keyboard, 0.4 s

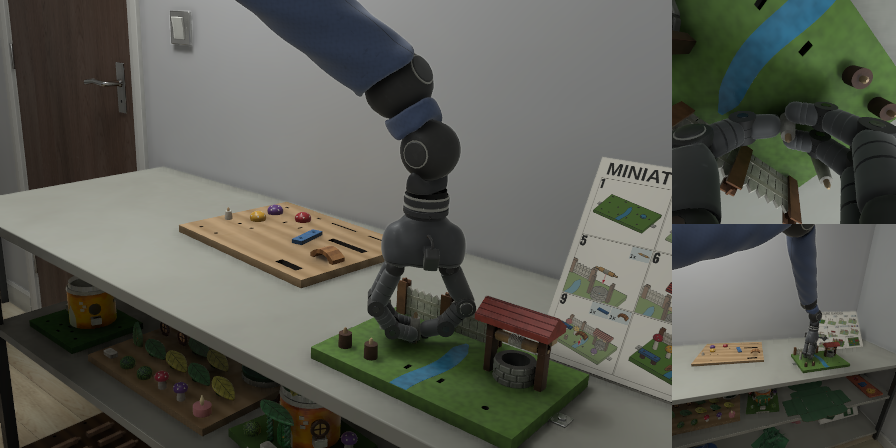R 123 446 908, -1 100 1, -100 -1 5, 2, tips 0 -14 158, 15 10 160, -15 10 160. Base. Camera 475, 1 30 95, 100 -2 0

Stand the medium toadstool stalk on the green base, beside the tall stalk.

> f7 x2
